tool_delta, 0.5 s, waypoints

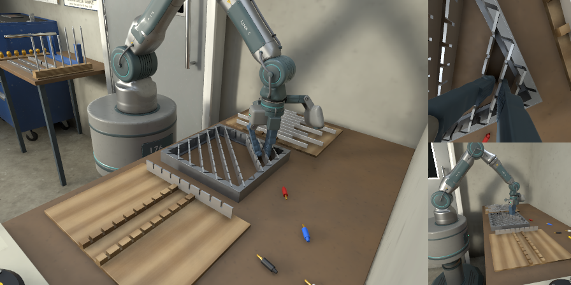R 178 428 748, 1 100 1, 99 -1 11, 11. Base. Camera 1273, 3 47 88, 100 -6 0

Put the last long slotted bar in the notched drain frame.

R499501478499499500501 B500500500
